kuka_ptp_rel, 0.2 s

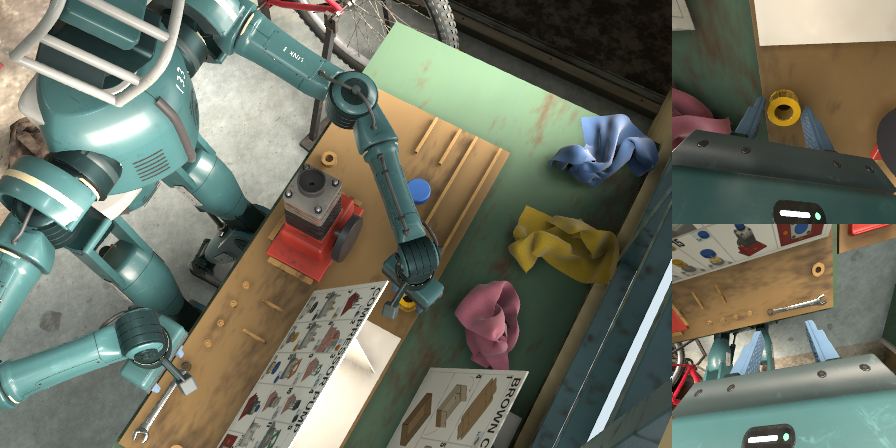R joints 91 86 -81 134 -82 97 -130, 302 -327 215, -1 1 -100, -3 -100 -1, 58. L joints 78 3 -94 44 85 -78 -63, 582 41 42, -1 0 -100, -96 28 1, 51. Torso joints 384. Base. Camera 750 -527 1696, -20 35 -91, 87 48 -1

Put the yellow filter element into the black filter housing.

L: GRIP(15.1)
